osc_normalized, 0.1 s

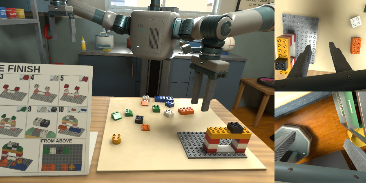R 484 -359 271, 0 0 -100, 0 -100 0, 128. L 598 411 126, 1 1 -100, -71 -70 -1, 47. Base. Camera 1198 438 399, -83 -39 -39, -44 90 5

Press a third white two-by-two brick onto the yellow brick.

[0.000, 0.000, 0.000, 0.000, 0.000, 0.000, -1.00, -0.054, -0.110, -0.045, 0.000, 0.000, 0.060, 0.26, 0.000, 0.000, 0.000]
